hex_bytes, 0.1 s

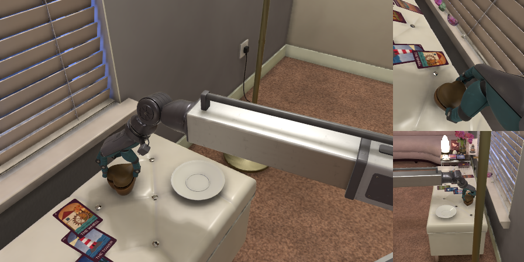R -208 647 641, 1 100 0, -100 1 9, 65, tips 15 7 122, 24 87 123, 6 88 123, -8 29 64, -17 31 56. Camera 700, 0 62 78, 100 1 0

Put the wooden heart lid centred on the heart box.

80580182180080080076C8007E88007F980D80080480E7FF800800800800800800
